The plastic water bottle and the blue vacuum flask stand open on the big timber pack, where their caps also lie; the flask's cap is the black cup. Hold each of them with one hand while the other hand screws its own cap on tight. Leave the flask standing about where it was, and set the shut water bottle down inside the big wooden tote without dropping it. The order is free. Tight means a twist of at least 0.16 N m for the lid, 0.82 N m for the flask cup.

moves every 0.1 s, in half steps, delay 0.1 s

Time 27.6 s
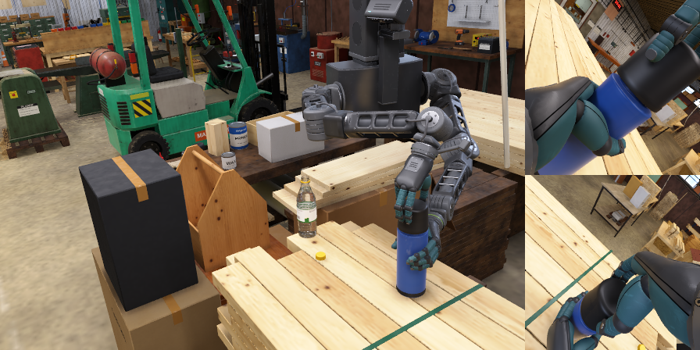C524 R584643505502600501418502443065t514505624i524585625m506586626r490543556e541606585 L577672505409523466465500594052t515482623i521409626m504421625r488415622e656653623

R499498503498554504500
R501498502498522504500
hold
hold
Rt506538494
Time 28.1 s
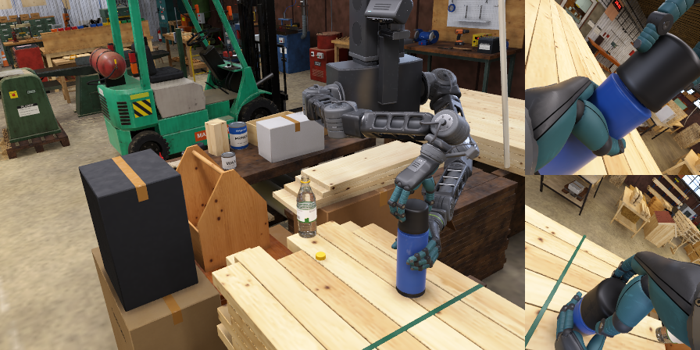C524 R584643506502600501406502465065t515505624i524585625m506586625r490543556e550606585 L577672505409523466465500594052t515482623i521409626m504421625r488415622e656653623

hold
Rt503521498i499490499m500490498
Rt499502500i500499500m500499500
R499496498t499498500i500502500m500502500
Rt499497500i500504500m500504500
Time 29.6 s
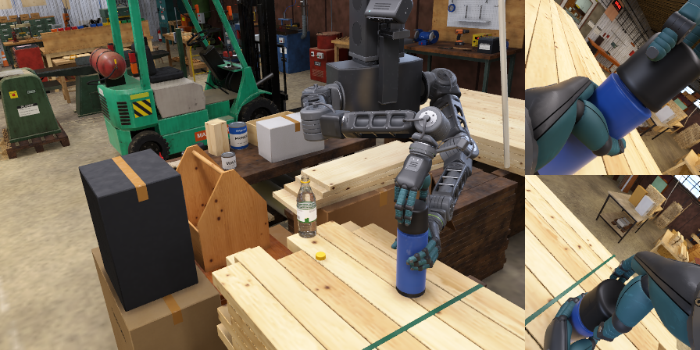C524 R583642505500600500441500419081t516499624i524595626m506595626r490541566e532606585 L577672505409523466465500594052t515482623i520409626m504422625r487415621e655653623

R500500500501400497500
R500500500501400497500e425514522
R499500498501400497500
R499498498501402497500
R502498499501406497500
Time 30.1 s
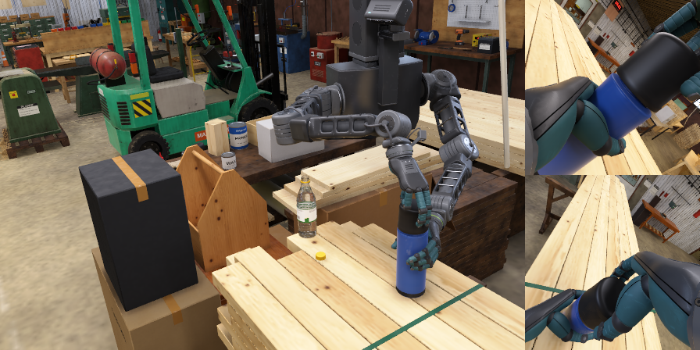C524 R583642505499600500538501407081t516499624i524595626m506595626r490541566e510611590 L577672505409523466465500594052t515482623i520409626m504422625r487415621e656654623

R500500500501408497500
R502500499501408497500t499502500i499499500e523510492
R502500499499408498500t499506500i499495500m500496500
R500500500499406498500
R501502502499424498500t500505500i500496500m500495500
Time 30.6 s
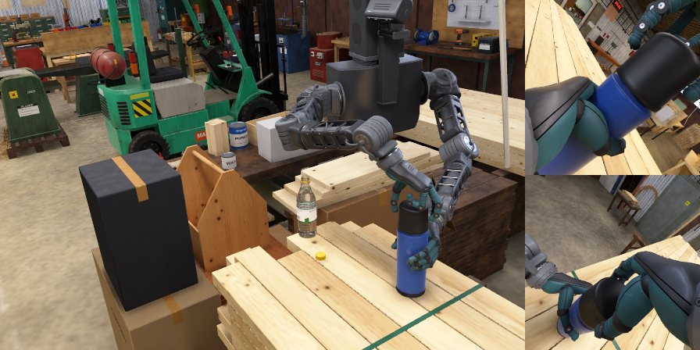C524 R583642505500600500594500467073t515504624i523590626m506592626r490541566e518613587 L577672505409523466465500594052t515482623i520409626m504422625r487415621e655653623

R503500501499462498500t500505500i500496500m500495500
Rt500501500i501500500m500495500
Ri500501500m500499500
Rt500514500i500494500m500495499r500500499
Rt501528498i499487500m500489498r500500497
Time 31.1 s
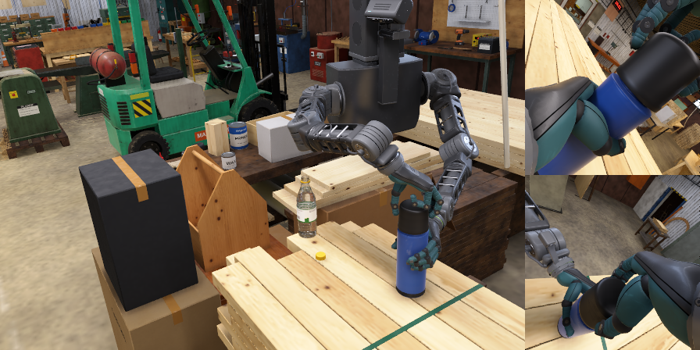C524 R583642505501600500599499483069t516505624i524589625m506588626r490541566e524613586 L577672505409523466465500594052t516482623i520409626m504422625r487415621e655653623

Rt501538494i499482499m500483497
R501500502500498500500t501536494r500500497
R500500500500518500500t501536494i498481499m500482497r500500497
R499500498501554502500
R497502499501580502500r500500497
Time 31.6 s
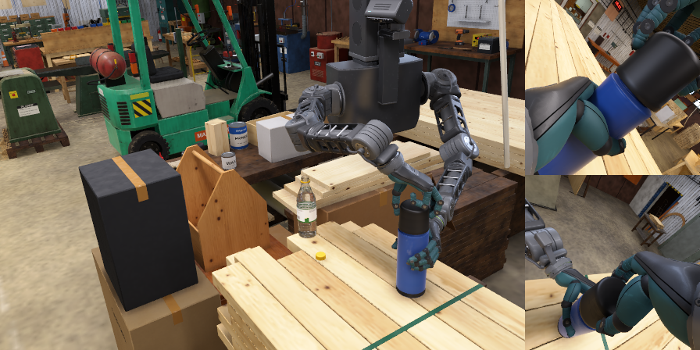C524 R583642505500600500594500466066t515507625i524588625m506587625r490541561e519614587 L577672505409523466465500594052t516482623i520409626m504421625r487415621e656653623

R498502501498588501500e435492519
R500502500498590501500t503537493i498482499r500501497
R499502498500590500500
R499502498500590500500
R498502497500590500500t508537494r500501499
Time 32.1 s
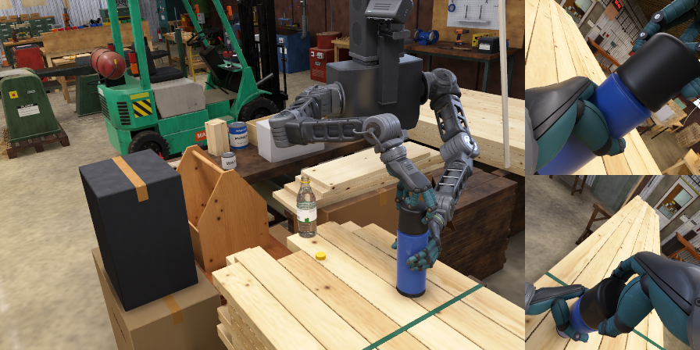C524 R584642506500600500541500409065t507506624i526586626m508587625r490542557e509611590 L576672505408523467466500594052t515482623i520408626m504421625r487415621e656652622

R498502497500572500500t514538494i496485499e520480495
R500500500500538500500 Le491510505
R497500499500516500500t520537494i496484499m498485497r499501499
Rt522537493
Rt523538493i495484498
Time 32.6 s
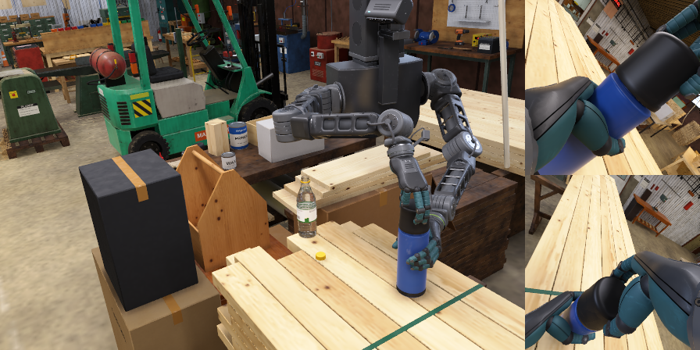C524 R583643506500600500512500401063t505508623i526585626m507584625r489543556e511608589 L577672506408523468467499594052t515482623i520408626m504422626r487415621e658652622

R499500498501520502500
R501502497500548500500t524538493m498486497 Lt501476496i501510502m500509497r501504500
R504502500500554500500
R505504501500532500500i497482499m499494499 Lt498475496m500508497r500502500
Rt516532492i498483498m500500501
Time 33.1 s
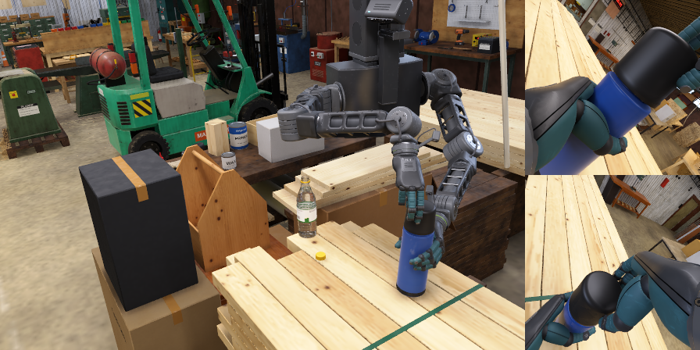C524 R582642505500600500485500401050t513514624i522584625m505574623r489543556e516606588 L579672505408522467466498594053t518482623i520405626m505422625r488416621e658652622

Ri498482498
Lt495476495r500504500
R507506500500528500500m500499499
R507506500500572500500t516530493
R512506500500578500500t504528494i501487499m501496499 Lt500473493i500518502m499507497r500502500
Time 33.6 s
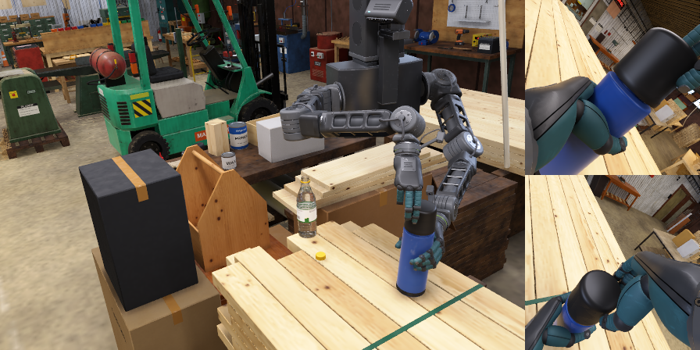C524 R582642505500600500463500407043t513517624i521578625m505573623r489543556e521606587 L579672504408522467465497594054t519481623i520403625m505422625r488415622e659652622

R512506500500544500500m501497499
R506506499500516500500t508523495
Rt513532491i500478496m500487497 Lt498475494m499508498r500504500
Rt513532491i500479496m500488498
R509506499500514500500t513532491i499478496
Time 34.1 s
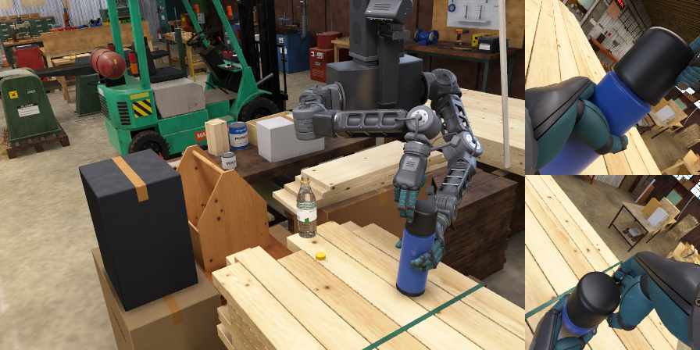C524 R582642505500600500445500417033t504523622i524578625m506564622r489543556e526606586 L579672504408522466465498594052t520480623i519405625m505421625r488415622e658652622

R509506499500536500500t513533490i498478496m500493498
R510506501502554499500t514533490m500492498
R508506502502560499500t517533490i498478495
R510506501502548499500t516529491i498478495m500493498 Lr500501500
Re543492498 Lr500499500
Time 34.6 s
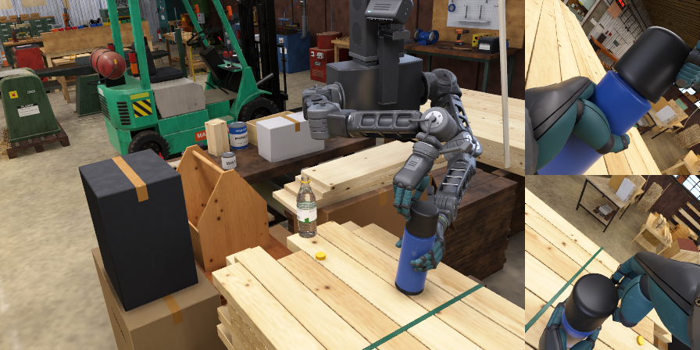C524 R583642505500600499415500447013t501537619i524572625m506558621r489543556e540606585 L579672504408522467465497594052t524480623i518404625m504422625r488417622e658652622

R507506500503506501500t516522492i497478494m500494498
hold
Lt494475494r500501500
Rt513514496i498482495m500499500r501500501
Rt507492504i500499500m500516504r501498504
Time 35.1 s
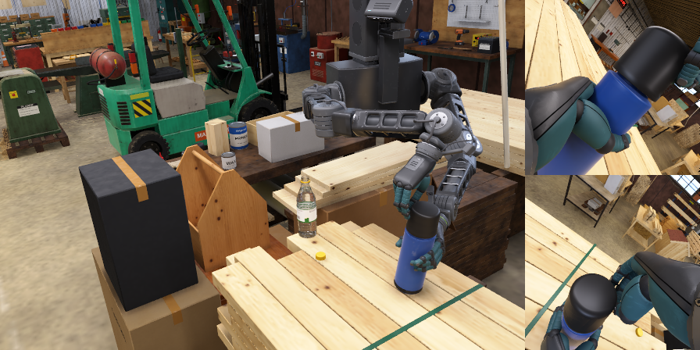C524 R582642505499600499414499449004t503543618i523570625m506555621r489543556e542604585 L579672504408522466465496594052t525480623i518404625m504422625r488416622e658651622

R509504499t509468508i500518501m500530506r500500506
Rt508462506i500522500m500534504r500498508 Lr500499500
Rt511460503i500521499m500524500r500498507
R508508502502500499500t515466499i500510499
Rt516478497 Lt497473494i501515502r500501500
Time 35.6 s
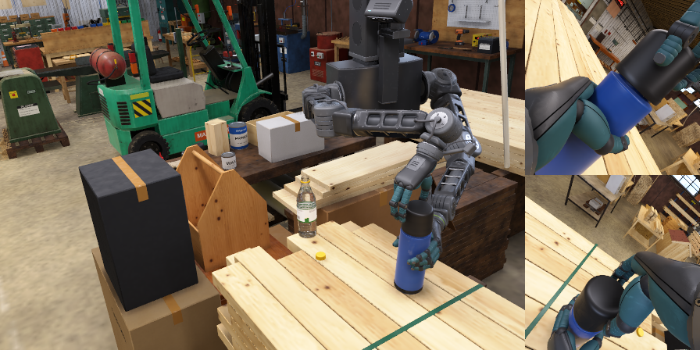C524 R583642505500600499414500448076t508502624i524593626m506592626r490540566e542604585 L577672506408522467466498594052t520482623i520407626m504423625r488416622e657652622

Rt507498500m500501500 Lt500473494i500513502
R501500502502478499500t501508502i500499500
R500500500502436499500t497510502 Lt500472494m501505499r500499500
R497500499500406500500
R498500501500394500500e387504516
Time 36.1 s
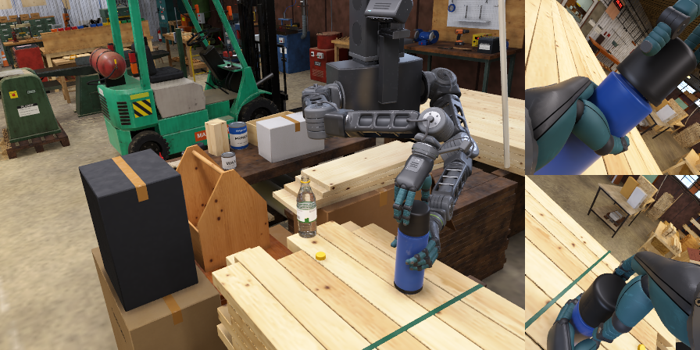C524 R583643505500600500433500425082t515498624i524594625m506595625r490540566e535605585 L576672505409523466465499594053t521482623i519406626m504423625r488416622e655653623

R500500500502390499500 Lt500472494i500515502r500501500
R500500500501390497500
R503500501501392497500
R500502500501398497500 Lt500472494i499515502r500499500
R501500502501404497500e481516506
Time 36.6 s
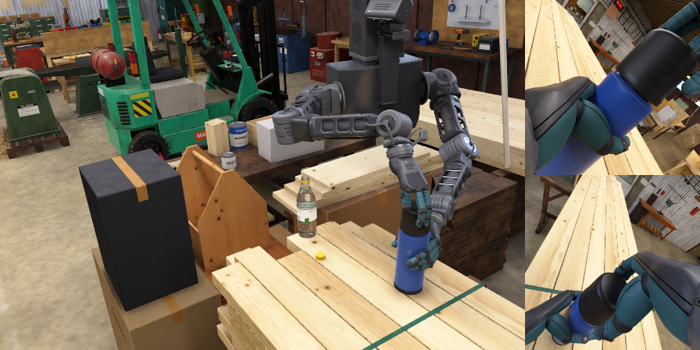C524 R584643505500600500535500406081t515499624i523596625m506595625r490540566e510610590 L577672505409523466465500594053t522483623i519406626m505423625r488417622e655654623

R498500501501406497500i501497500
R503500501501406497500t500503500i501498500 Lt502472493r500501500
R501502502500408500500t500506501i500497501m500497500r500500499
R501500502500410500500t501517501i499492501m500491500r500500497
R500500500499422498500t501522500i499489501m500488500 Lt502472494r500499500
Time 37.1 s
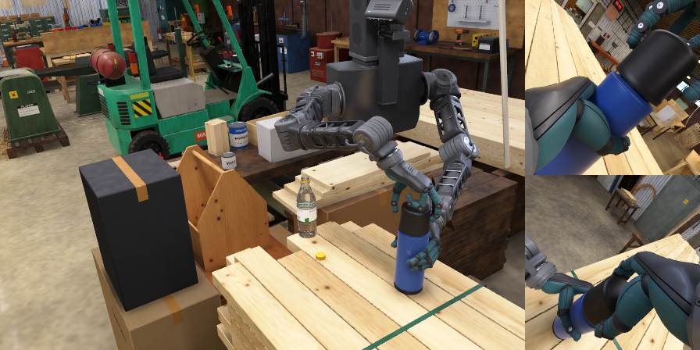C524 R583643505500600500593500464071t515507625i524592626m506593625r490540565e518614587 L577673505409523466465500594053t522483623i519406626m504424625r488417622e655654623

R500500500499456498500t502529496i499485500m500484498r500500497
Rt499530495i499485500m501483498r500500497
Rt497529495r500500497 Lt502472494m499504499r500501500
R500500500500506500500t496532493i499482498m501479496r500500497
R500502500501528502500r500501497e466500508
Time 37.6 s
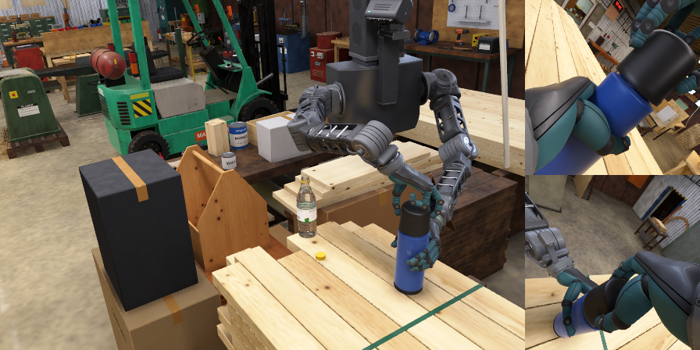C524 R583642505501600500598499481064t518511625i524588626m505591625r490540560e523613586 L577672505409523465465500594053t523483623i518406626m504424625r488416622e655654623

R500502500501550502500m501480497r500501497 Lt503472494i500514501r500499500
R497502499498560501500
R496502498498554501500t507534493i498487499r500501498
R496500498500534500500t512534494 Li499512502r500501500
Rt515533494m497479497r500501499
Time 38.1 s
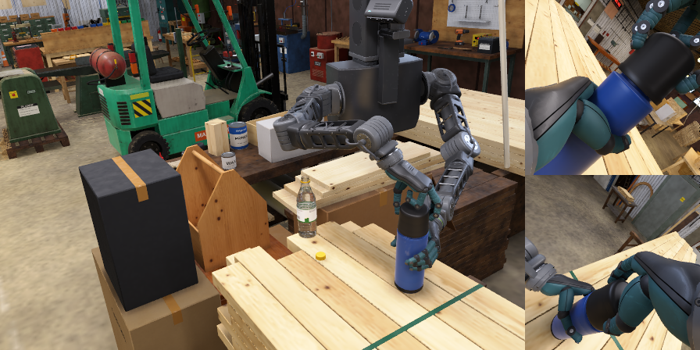C524 R584642506500600500583500444062t505511624i526583625m509591625r490542556e512613589 L576673506408523468467499594052t524482623i518407626m503423626r488416622e657652622

Rt517533494i496489500r500501499
Rt518533494m496479497 Lt501473494i500515502m501505498r500499500
R497502495500514500500t518534494
R497502495499542503500
R495504496499558503500t517534493i496489499e481484506 Lr500501500
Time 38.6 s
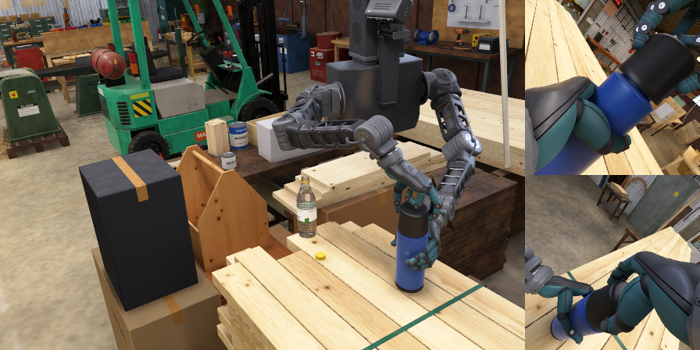C524 R584642506501600500580500440061t510511624i526583626m509591625r490543556e512613589 L577673506408523468467499595053t524482623i517405626m504423626r488416622e657651622

R495504496498540501500t514536491i496485498m496476496
R493504495500518500500t501529491i498484497m498471493
Rt492520493i500485497m500476495 Lr500499500
Rt493510497i500488498m501480496
R497502502501508502500t496504499i500494498
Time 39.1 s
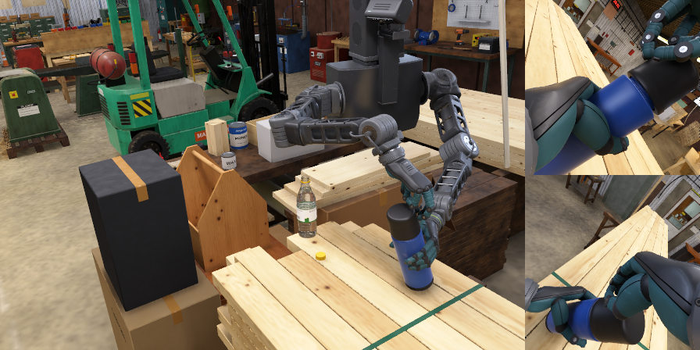C524 R584642505501600500564499423000t520550616i522560623m506568623r490543555e509611590 L576673506409524467466501594051t520482623i519408626m504424625r488416622e655653623

R497502502501530502500t498502499m500489496 Lt507472493m500504499r500501500
R496504500501550502500m499490496
R496504500501552502500i500496499
R496504500501532502500 Lt509472493i498512501r500499500
hold
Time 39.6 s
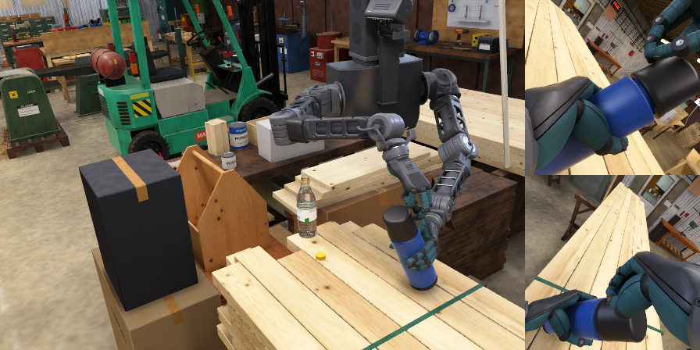C524 R584643505501600500537500407000t519551615i522560623m506562622r490543555e509610590 L576673505409524466465501594051t521482623i518407626m504425625r488417622e655653623

Rt499508497i499490497m500489497
Rt499507499i499491498m500493500r500501499 Lm500502499r500501500
Rt498500502i500494499m500498501r500501498
R500500500t498494504i501496500m500503503 L500500500500500500500
Rt497487505i501500501m500505503r500501498 Lt503473493r500499500
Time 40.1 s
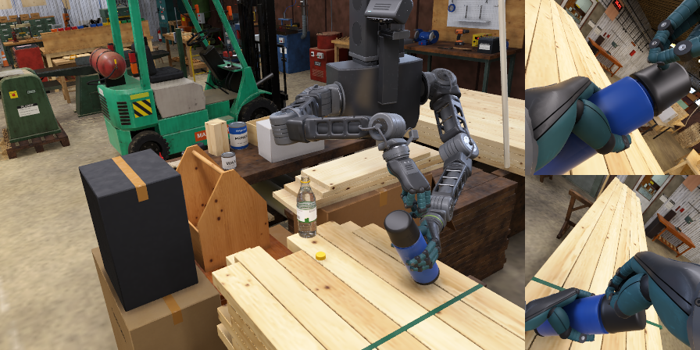C524 R583643505500600500536500407000t518550618i523559624m506555621r490544554e509609590 L577673505409524466465500594050t525481623i516407626m503425625r488417622e655653623

Rt497487505i501501501m500505503r500500501
Rt498497502i500499500m500501502r500499504
Rt501514495i499491497m500495498r500498505 Lt501474494r500501500
Rt503527487i497486494m499489495r500499503
Ri498488495m499490495r500500499
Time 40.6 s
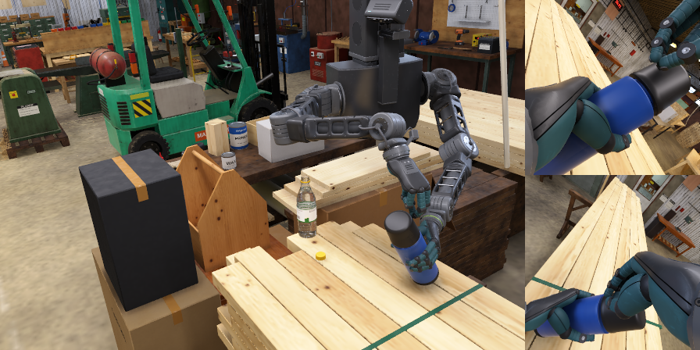C524 R583643505500600500536500407000t516548620i523555623m506553622r490542558e509609590 L576673505409524466465500594050t525481623i516407626m503425625r488416622e655653623

Rt502512495i499493497m500495498 Lt502474494r500499500
Rt501502499i500497499m501500500r500501498
Rt499492505i501502503m501502504r500498509
Rt499493504 Lm501502500r500501500
Ri500498501m500500502
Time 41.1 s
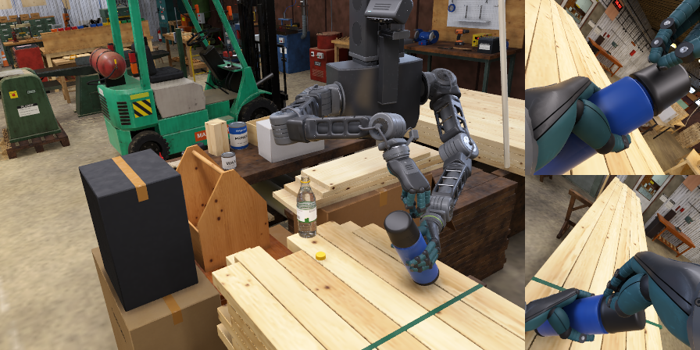C524 R583643505500600500536500407000t515543623i524557626m506553624r490540564e509609590 L577673505409524466465500594050t524481623i516407625m503424625r488416622e655653623

R500498500t499497500i500498499m500502500
R500494500t501512495i498492497m499495498r500500499 Lt501473493r500499500
R502488499t501516494i498492497m499494497r500500498
R502478499t500498501i501508502m501509502r500500499
R502470499t500468505i503532504m501535504r500500501 Lt502474494i501513502r500501500
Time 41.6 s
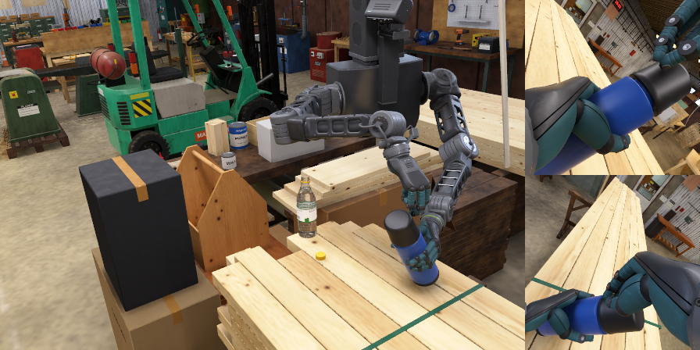C524 R584640505500600500536500407000t515545623i524554625m506554624r490540564e510609590 L577673505409524466465500594050t524481623i516407626m504424625r488416622e655653623

R501464502t498451503i501546501m501546502r500500502
R501460502t500456499
R498464497502504496500t501474496i498520496m500519497 Lr500499500
R493472492508510493500
R487480489513518490500
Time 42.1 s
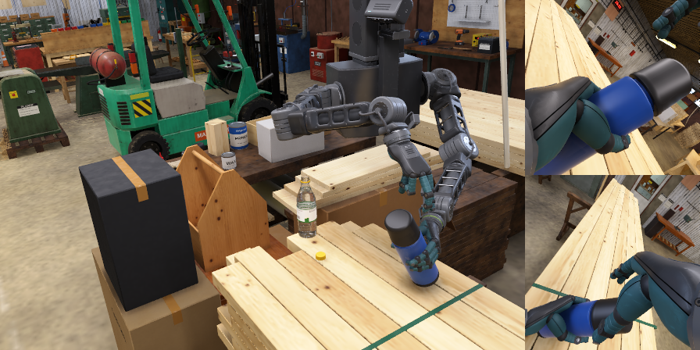C524 R583631505503600503532502405094t515493624i524601626m507602626r490540566e512605589 L577673505409523466465500594051t524481623i516406626m504424625r488416622e655653623

R480488486516524488500 Lr500501500
R476498482520528486500
R475502480522530485500
R472502479523532484500 Lr500499500
R471502477525532483500
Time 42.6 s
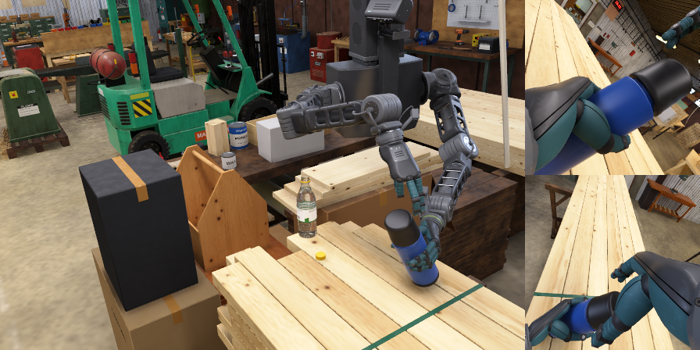C524 R577630501518596519508518402096t515491624i524601626m507603625r490540566e517604588 L577673505409523466465500594051t524481623i516406626m504424625r488417622e655653623

R472502479523532484500
R473502481522530485500 Lr500501500
R474504483518528487500
R477506483516524488500
R478508485511516491500 Li502514501r500499500
